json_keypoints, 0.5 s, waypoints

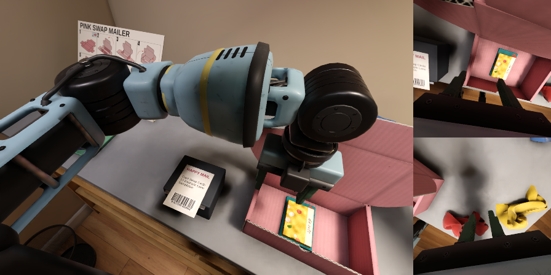R 442 -442 162, 7 -1 -100, 63 -78 6, 28. L 415 -78 129, 0 0 -100, -16 -99 0, 69. Base. Head 14 46. Camera 209 19 461, 67 17 -72, 24 -97 0
{"right": {"points": [433.2, -440.3, 281.3, 426.9, -423.2, 160.2, 457.1, -460.9, 163.0]}, "left": {"points": [414.1, -77.8, 249.3, 407.7, -121.9, 129.3, 421.5, -34.1, 129.2]}, "base": [0.0, 0.0, 0.000], "head": [0.245, 0.802]}

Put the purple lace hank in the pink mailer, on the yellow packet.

{"right": {"points": [433.4, -439.9, 281.5, 426.9, -422.9, 160.4, 457.2, -460.6, 163.2]}, "left": {"points": [442.3, 68.0, 250.7, 440.0, 23.7, 130.7, 444.0, 112.3, 130.7]}}
